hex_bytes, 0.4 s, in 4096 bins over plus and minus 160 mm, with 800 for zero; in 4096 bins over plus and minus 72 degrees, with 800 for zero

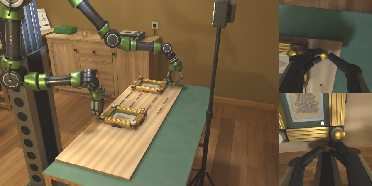R -226 706 1252, 0 100 0, -36 0 -93, 13, tips 0 -16 145, 12 14 147, -12 15 147. L 225 701 1633, 0 100 0, 93 0 -36, 13, tips 0 14 145, 12 -15 146, -12 -16 147. Camera 1572, -1 43 90, 100 1 0

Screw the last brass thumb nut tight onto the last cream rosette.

9018355508097F87B8FFF80080C8028007E87F680080080037859F6B68027FD8DCFFF8007EE7FA8008187F780081C7F1
